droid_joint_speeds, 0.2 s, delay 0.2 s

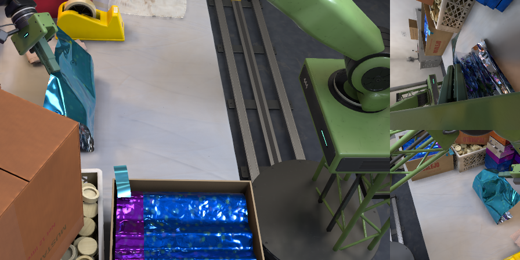R joints 10 54 84 39 92 93, 856 19 918, -48 73 -49, 60 -13 -79, 1. Torso joints 599. Base. Camera 731 987 1821, -16 -65 -74, -99 10 13

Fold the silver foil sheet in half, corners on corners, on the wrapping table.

[0.00, -0.03, 0.04, 0.01, -0.14, -0.28, 1.00, 0.000, 0.000, 0.000, 0.00]
